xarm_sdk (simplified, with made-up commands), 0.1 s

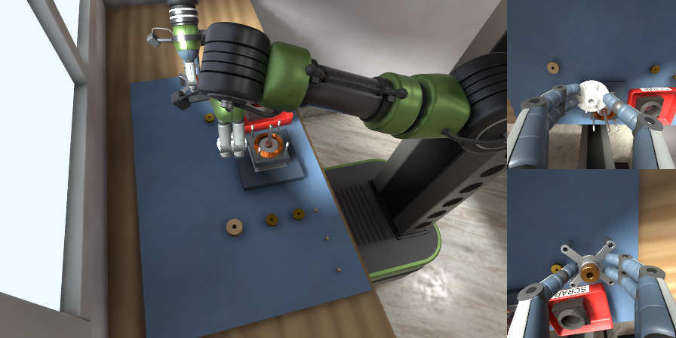R 604 -230 80, 0 0 -100, -9 -100 0, 37, tips 0 -27 145, 12 27 146, -12 26 146. L 566 39 172, 0 0 -100, -8 -100 0, 34, tips 0 25 146, 12 -24 147, -12 -27 147. Base. Camera 630 395 637, -16 -51 -84, -97 24 4
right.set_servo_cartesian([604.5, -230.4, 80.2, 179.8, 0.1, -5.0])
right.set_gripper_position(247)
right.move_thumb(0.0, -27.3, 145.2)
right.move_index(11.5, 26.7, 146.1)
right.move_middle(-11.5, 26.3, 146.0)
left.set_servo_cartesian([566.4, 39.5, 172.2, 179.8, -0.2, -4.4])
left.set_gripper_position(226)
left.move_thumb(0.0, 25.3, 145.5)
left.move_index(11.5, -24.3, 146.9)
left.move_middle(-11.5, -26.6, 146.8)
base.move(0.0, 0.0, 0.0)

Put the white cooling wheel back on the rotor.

right.set_servo_cartesian([604.1, -230.6, 80.6, 179.8, 0.0, -5.0])
right.set_gripper_position(146)
right.move_thumb(0.0, -18.1, 143.0)
right.move_index(11.5, 18.5, 144.3)
right.move_middle(-11.5, 18.3, 144.2)
left.set_servo_cartesian([509.2, 15.7, 175.8, 179.9, -0.1, -1.6])
left.set_gripper_position(128)
left.move_thumb(0.0, 12.3, 141.5)
left.move_index(11.5, -15.4, 144.1)
left.move_middle(-11.5, -15.8, 143.8)
base.move(0.0, -0.1, 0.0)
